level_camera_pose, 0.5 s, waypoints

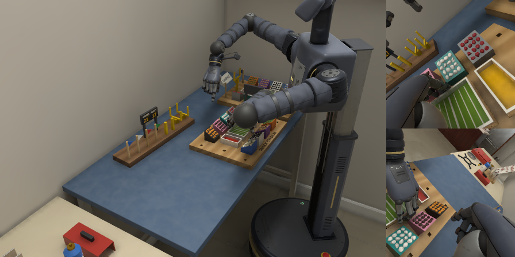R 81 786 1582, 0 100 0, -29 0 -96, 63, tips 15 -4 125, 17 99 126, 5 49 98, -11 48 99, -24 55 102. L 205 922 1485, 0 100 0, 84 0 -54, 96, tips 15 9 124, 21 -103 125, 4 -103 125, -12 -104 122, -27 -99 105. Base. Camera 976, -2 53 85, 100 3 0
R520696646500600500471500404063t500500500i500500500m500500500r500500500l500500500 L551730621500600500584500446096t500500500i500500500m500500500r500500500l500500500 B500500500

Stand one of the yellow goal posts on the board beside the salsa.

R520696646500600500471500404071t501491498i498506498m501494477r502492467l503484459 Ll500497498
